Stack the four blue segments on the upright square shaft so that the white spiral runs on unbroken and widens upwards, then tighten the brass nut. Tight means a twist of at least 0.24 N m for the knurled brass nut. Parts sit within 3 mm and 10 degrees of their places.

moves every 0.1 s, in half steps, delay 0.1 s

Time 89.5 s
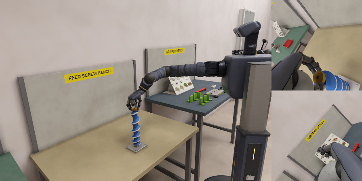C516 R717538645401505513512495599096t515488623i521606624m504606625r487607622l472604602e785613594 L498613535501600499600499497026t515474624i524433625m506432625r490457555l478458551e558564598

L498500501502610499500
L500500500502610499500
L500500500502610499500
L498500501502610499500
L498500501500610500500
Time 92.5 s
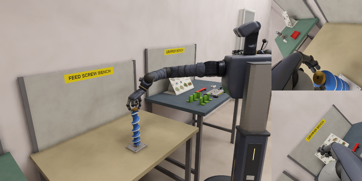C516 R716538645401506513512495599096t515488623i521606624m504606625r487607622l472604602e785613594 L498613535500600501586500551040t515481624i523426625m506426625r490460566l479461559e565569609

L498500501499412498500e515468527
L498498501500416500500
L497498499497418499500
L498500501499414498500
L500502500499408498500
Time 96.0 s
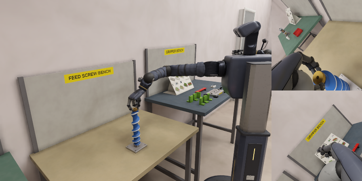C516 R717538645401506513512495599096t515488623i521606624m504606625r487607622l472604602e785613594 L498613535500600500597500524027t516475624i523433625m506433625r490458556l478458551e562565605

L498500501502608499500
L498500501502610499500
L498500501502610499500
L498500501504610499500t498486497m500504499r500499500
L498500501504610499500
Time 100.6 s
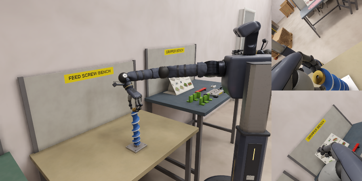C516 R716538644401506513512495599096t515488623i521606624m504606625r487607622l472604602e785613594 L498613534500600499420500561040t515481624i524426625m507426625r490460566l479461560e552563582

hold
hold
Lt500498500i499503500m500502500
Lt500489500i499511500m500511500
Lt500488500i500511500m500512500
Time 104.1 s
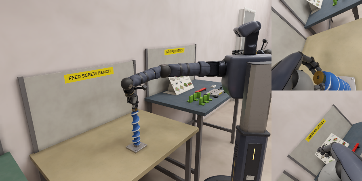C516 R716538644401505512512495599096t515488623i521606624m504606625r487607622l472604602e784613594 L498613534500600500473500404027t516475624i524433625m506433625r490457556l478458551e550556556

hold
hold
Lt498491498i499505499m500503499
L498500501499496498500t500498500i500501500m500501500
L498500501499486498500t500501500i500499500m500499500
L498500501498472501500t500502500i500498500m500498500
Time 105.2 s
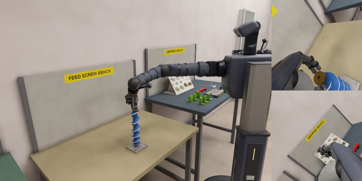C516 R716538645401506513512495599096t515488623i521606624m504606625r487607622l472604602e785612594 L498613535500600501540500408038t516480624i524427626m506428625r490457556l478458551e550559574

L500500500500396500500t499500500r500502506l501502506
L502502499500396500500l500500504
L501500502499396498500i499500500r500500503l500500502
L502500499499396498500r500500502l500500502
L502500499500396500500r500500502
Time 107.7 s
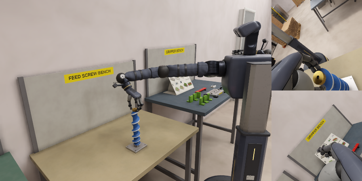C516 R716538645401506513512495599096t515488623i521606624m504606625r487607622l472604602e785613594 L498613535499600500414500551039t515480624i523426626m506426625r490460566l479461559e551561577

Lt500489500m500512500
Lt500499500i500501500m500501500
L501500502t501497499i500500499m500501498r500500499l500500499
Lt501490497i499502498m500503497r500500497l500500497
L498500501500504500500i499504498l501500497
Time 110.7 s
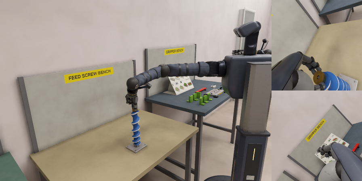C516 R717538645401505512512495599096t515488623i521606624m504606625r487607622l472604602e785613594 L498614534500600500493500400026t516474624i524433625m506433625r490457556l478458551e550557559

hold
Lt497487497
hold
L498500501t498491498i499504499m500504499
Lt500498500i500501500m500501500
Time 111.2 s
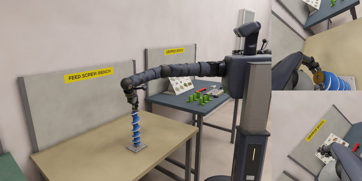C516 R717538645401505513512495599096t515488623i521606624m504606625r487607622l472604602e785613594 L498614534500600500477500403026t515474624i524433625m506432625r490457556l478458551e550557556

L498500501499496498500t501501500i500499500m500499500
L499500503499486498500t500503500i500498500m500498500
L501500502499468498500t500503500i500497500m500497500
L500500500499436498500t500504500i500494500m500495500r500500501l500500501
L502500499497408499500t499504500i500495500r500502503l501502503
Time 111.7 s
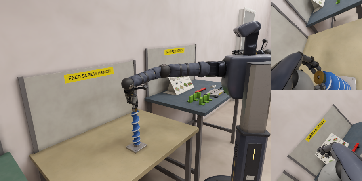C516 R716538644401506513512495599096t515488623i521606624m504606625r487607622l472604602e785613594 L498614535501600500494500400033t516477624i524430626m506429625r490457556l478458551e550557562

L503498501498398501500t499503500r500503504l501503504
L503498501500396500500m500499500r500502507l500501504
L502500499500396500500l500501502e516526585
L502502499500396500500r500500504l500500502
L500502500500396500500r500500502
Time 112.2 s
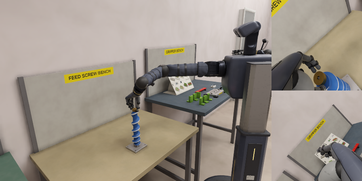C516 R716538645401506513512495599096t515488623i521606624m504606625r487607622l472604602e785613595 L498614534500600501578500437040t515481624i524425626m506426625r490460564l478460556e553563586

L500500500500398500500r500500502l501500502
L502498499497398499500
L503500501499398498500l500500502e544528581
L501500502499398498500
L500502500497402499500l500500501
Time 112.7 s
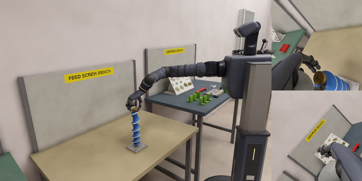C516 R717538645401506513512495599096t515488623i521606624m504606625r487607622l472604602e785612594 L498614535500600502597500526040t515481624i524425626m506426625r490460566l478461559e563569606

L498502501497408499500e526480542
L498500501497414499500e515462529
L498498501499418498500
L498500501499418498500
L497500499499414498500
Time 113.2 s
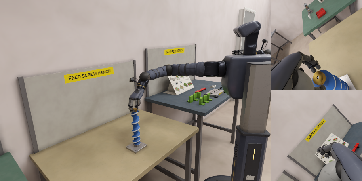C516 R717538645401505513512495599096t515488623i521606624m504606625r487607622l472604602e785613594 L498613535499600501547499588040t515481624i524425626m506426625r490460566l478461559e566566612

L497502499499406498500
L499500498499400498500
L501500497500396500500
L501500497500394500500
L499500498500394500500
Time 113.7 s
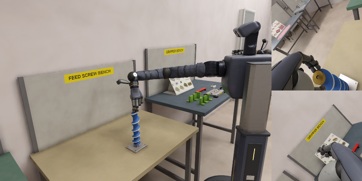C516 R716538645401506513512495599096t515488623i521606624m504606625r487607622l472604602e785613594 L498614535499600500461500592040t515481624i524425626m506426625r490460566l478461559e558568597

L499500498502402499500
L499498498502426499500
L502496499502454499500
L503498501504480501500
L501500502503494501500
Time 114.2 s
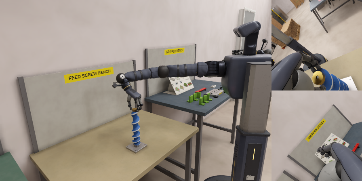C516 R716538644401506513512495599096t515488623i521606624m504606625r487607622l472604602e785613594 L498613534500600498413500548040t515481624i524425626m506426625r490460566l478461559e551560576

hold
Lt500495500i500506500m500505500
L500500500502500499500t500488500i500513500m500512500
hold
L500500500t500495500i499504499m500501499
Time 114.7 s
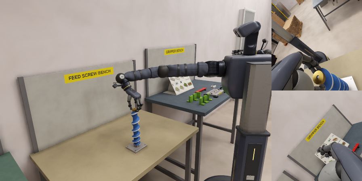C516 R716538645401506513512495599096t515488623i521606624m504606625r487607622l472604602e785613594 L498613534500600499412500547028t515475625i525432626m506432626r490460566l478461559e551560575

Lt500494498i498504498m500503497r500500499
Lt501486495i498507497m500507496r500500497l501500498
L500502500500510500500t502481494i498511497m499510496
L500502500500546500500r500500497l501499497
L500500500500582500500i499511497m500510497r500500497
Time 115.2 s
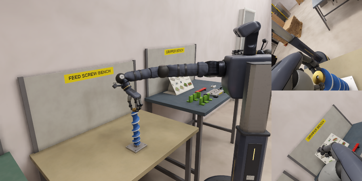C516 R716538644401506513512495599096t515488623i521606624m504606625r487607622l472604602e785613594 L498614534499600500415499553026t515474624i524433625m506432625r490460564l479460557e552562581

L501498502500602500500l501500498
L499498503498608501500t500481495r500500497l500500498e552534614
L498500501498610501500
L500500500498610501500r500499497l500500498
L500498500498602501500
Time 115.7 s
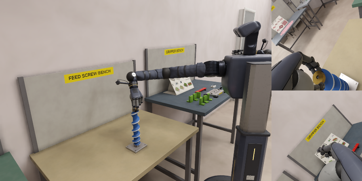C516 R717538645401506513512495599096t515488623i521606624m504606625r487607622l472604602e785613594 L498614535500600502493498600026t515474624i524434625m506433625r490460560l479460554e564569607

L500500500498592501500r500499497l500499498
L499500498498586501500
L499500498498582501500e502474508
L499500498498580501500r500499499l500499499e496506493
L499500498500584500500e483518474
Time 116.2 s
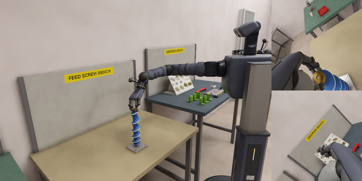C516 R717538645401505513512495599096t515488623i521606624m504606625r487607622l472604602e785613594 L498614535500600501567499574026t515474624i524434625m506433625r490459557l478459552e566565612

L499500498500592500500
L499500498501598502500r499498499
L497500499501604502500
L497500499502608499500
L497500499502610499500
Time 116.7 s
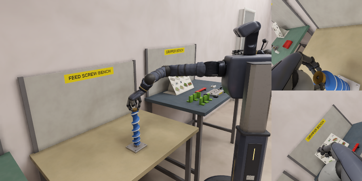C516 R717538645401505513512495599096t515488623i521606624m504606625r487607622l472604602e785613594 L498614535500600500600500496026t516475624i524434625m506434625r490457556l478458551e557564597

L497500499502610499500
L498500501502610499500i498509498m500507498
L500500500502598499500
L500500500502578499500
L498500501502564499500
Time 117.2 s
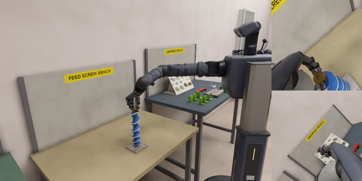C516 R717538644401505512512495599096t515488623i521606624m504606625r487607622l472604602e785613594 L498614534500600499556499417026t517475624i524433626m506434625r489457556l478458551e551559575

L498500501502560499500t497481494
L498500501502558499500
L500500500499558498500
L500500500499558498500
L500500500499558498500
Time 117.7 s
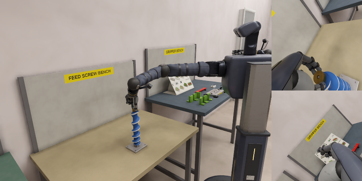C516 R717538644401505513512495599096t515488623i521606624m504606625r487607622l472604602e785613594 L498614534500600499507499400026t518474624i524433626m506434625r489457556l478458551e550557563

L500500500499546498500t495482495
hold
hold
L500500500500502500500
Lt494482494
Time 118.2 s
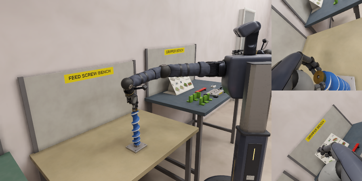C516 R716538645401506513512495599096t515488623i521606624m504606625r487607622l472604602e785613594 L498614534500600499482499402026t518474624i524433626m506434625r489457556l478458551e550557558

hold
Lt497491498i499506499m500504499
L500500500500500500500t501500500i500501500m500501500
L500500500500492500500t501502500i500498500m500499500
L500500500500482500500t501502500i500497500m500497500
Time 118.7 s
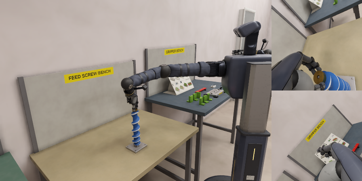C516 R716538645401506513512495599096t515488623i521606624m504606625r487607622l472604602e785613594 L498614534500600500482500402028t518475624i524432626m506433625r489457556l478458551e550557558

L500500500499458498500t500503500i500496500m500496500
L500500500499424498500t499505500i500494500m500493500r500501502l500501501
L500500500500398500500t498505500i500496499r501504504l501502505
L503500501501390502500t498502500r500501505l500501503
L503498501500390500500m500499500r500501503l501502505e517524593
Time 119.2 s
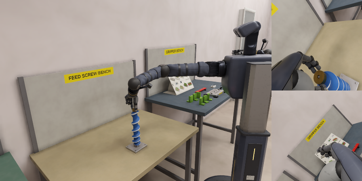C516 R716538644401506513512495599096t515488623i521606624m504606625r487607622l472604602e785613594 L498614534501600500543500410040t517481624i524426626m506426625r490459559l478460554e550559575

L502498499498390501500r500499504l501501504
L501500497498408501500t499500500
L504500499500436500500r500499503
L503500497500464500500r500500502l500500502
L501500497l500500501
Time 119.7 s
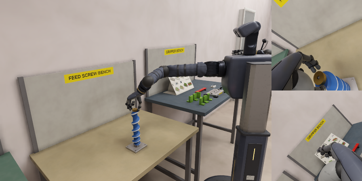C516 R716538645401506513512495599096t515488623i521606624m504606625r487607622l472604602e785613595 L498614534500600501595500467040t515481624i524425625m506425625r490458564l479461559e555564592

Lr500501501
Lr500501501
hold
hold
Lt500496500i500504500m500505500r500500501
Lt500488500i500511500m500512500
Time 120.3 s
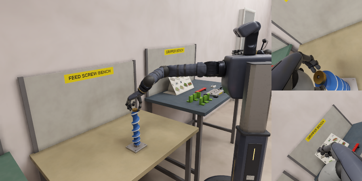C516 R716538645401506513512495599096t515488623i521606624m504606625r487607622l472604602e785613595 L498614534500600500595500470040t515481624i524425625m506425625r490460566l479461559e555564593

Li500511500m500512500
Lt500497500i499501500m500502499
Lt501486495i498504498m500506496r500500498l500500498
Lt503472490i498511496m500512494r500500497
L500500500500502500500t503467487i498515495m499516493l501500497
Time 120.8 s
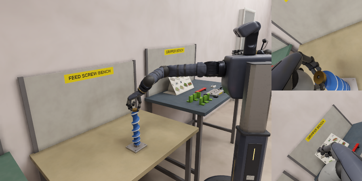C516 R716538645401506513512495599096t515488623i521606624m504606625r487607622l472604602e785613595 L498614534500600500595500470027t515474624i523432625m506432625r490460565l478461559e555564593

L500498500500514500500r500500497
L500498500500530500500t503467487i498517495m500517493r500500497l501499498
L498498501500536500500l501499498
L500498500500538500500t501467487r500500497l500500498
L501498504500538500500t499467487m500515494l500500498
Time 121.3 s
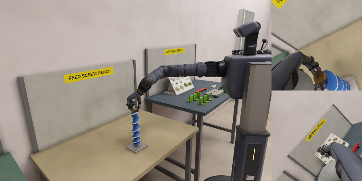C516 R716538644401506512512495599096t515488623i521606624m504606625r487607622l472604602e785613595 L498614534500600500587500451025t519473624i524432625m506434625r490460561l479460555e553562587

L501498504500538500500
L504498505502540499500t498467486r500499497l500499498
L504498505502540499500
L504498505502538499500
L506498505500538500500r499499499l500499499
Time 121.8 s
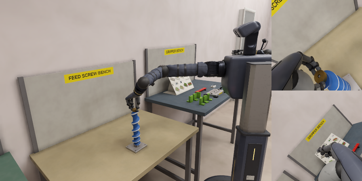C516 R716538644401506512512495599096t515488623i521606624m504606625r487607622l472604602e785613595 L498614534500600500566500425024t518473624i524431625m506435625r490459557l479459552e551560578

L506498505500538500500
L506498505502540499500
L506498505502540499500t497468487r500499499l500500499
L507498502500538500500
L508498504500538500500
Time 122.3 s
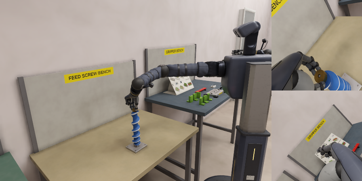C516 R716538644401506513512495599096t515488623i521606624m504606625r487607622l472604602e785613595 L497614534500600500537500407024t518473624i523431625m506435625r490458556l478458551e550558570

L509498503500540500500i498519494m499512495
L509498501502540499500
L509498501501538497500
L507498502499524498500t495468487m501511495r500499500
hold
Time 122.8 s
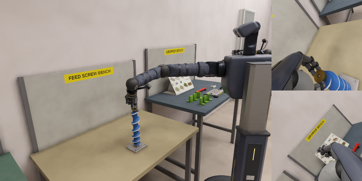C516 R716538644401506513512495599096t515488623i521606624m504606625r487607622l472604602e785613595 L497614534500600500506500400024t519472624i523431625m504436624r490458556l478458551e550557563

L507498502500504500500
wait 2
Lt502477492i499515496m501508497
Lt501492498i500505499m500503499
Lt500501500i500499500m500499500
Lt500502500i499498500m500498500
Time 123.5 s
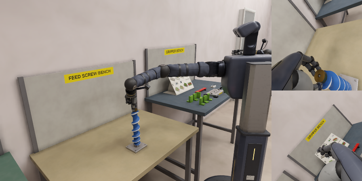C516 R716538644401506513512495599096t515488623i521606624m504606625r487607622l472604602e785613595 L497614534500600500504500400023t511472623i524431625m505437624r490457556l478458551e550557562

Lt500503500i499497500m500497500
Lt501503500i500496500m500497500
Lt503507500i500496500m501493500r500502503l500501504
Lt504506501i500499500m502492500r500501503l500501503
Lt503504501r500502506l501502506
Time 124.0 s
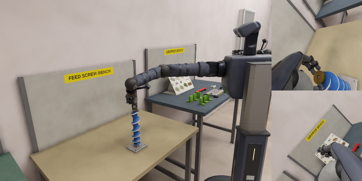C516 R716538645401506513512495599096t515488623i521606624m504606625r487607622l472604602e785613595 L498614534500600500503500400036t512478624i524426625m505429625r490458558l478459553e550557563

Lm501498500l500500503
L500496500t501504500i500496500m500496500l500499503
L500480500t501510500i500489500m500491500r500500502l500500502
L499462498500498500500r500500502
L499454490500492500500i500494500r500500502
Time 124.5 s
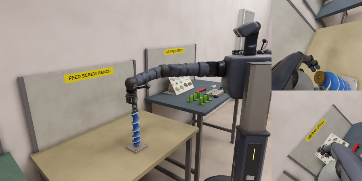C516 R716538645401506513512495599096t515488623i521606624m504606625r487607622l472604602e785613595 L498611534500600500504500400052t515487624i523419625m506419625r490459563l478460558e550557563

L500452481500484500500r500500502l501500501
Re499500498 L498456473500478500500l501500501e501480489
L496464468500472500500
L494472462500468500500l500501501
L494480462502464499500
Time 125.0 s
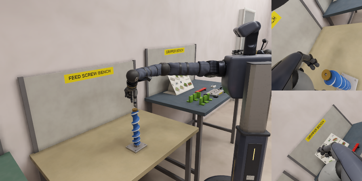C516 R716538645401506513512495599096t515488623i521606624m504606625r487607622l472604602e784613594 L497600528500600500522500403060t515491624i523416625m506416625r490459565l479460559e550553560

L494480460500464500500
L494480460500466500500
L496480459500466500500
L496482461500464500500
L496482461498464501500
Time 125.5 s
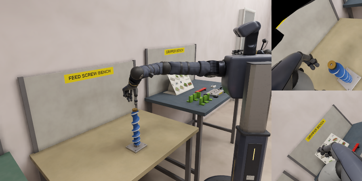C516 R716538645401506513512495599096t515488623i521606624m504606625r487607622l472604602e784613594 L496595517501600501552500415060t515491624i523416625m506416625r490459565l478461560e550551556

L496482461498466501500
L494482462500468500500
L496484466500470500500
L497486470500474500500
L497488478498480501500
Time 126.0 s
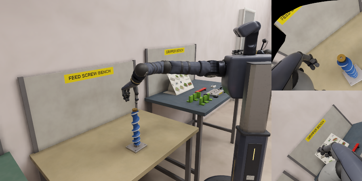C516 R716538644401506513512495599096t515488623i521606624m504606625r487607622l472604602e785613594 L495590508501600501575500434060t515491624i523416625m506416625r490459565l478461560e551549554

L498492486498486501500
hold
hold
hold
hold
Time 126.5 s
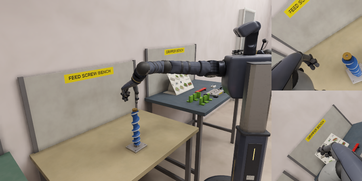C516 R716538645401506513512495599096t515488623i521606624m504606625r487607622l472604602e785613594 L494589505500600500580500441060t515491624i523416625m506416625r490459565l478461560e551549554

hold
hold
hold
hold
hold
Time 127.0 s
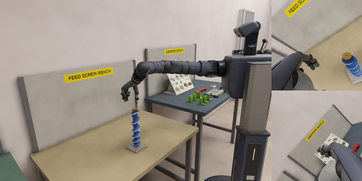C516 R716538645401506513512495599096t515488623i521606624m504606625r487607622l472604602e785613594 L494589505500600500580500441060t515491624i523416625m506416625r490459565l478461560e551549554

hold
hold
hold
hold
hold
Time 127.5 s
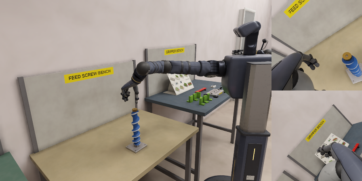C516 R716538645401506513512495599096t515488623i521606624m504606625r487607622l472604602e785613594 L494589505500600500580500441060t515491624i523416625m506416625r490459565l478461560e551549554

done
